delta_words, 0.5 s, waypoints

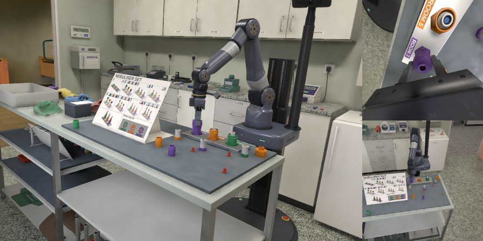R 98 333 1304, 0 100 0, 4 0 -100, 47. Base. Camera 421, 1 25 97, 100 -6 0

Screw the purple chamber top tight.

R right 0 cw 55 close 1 B500500500
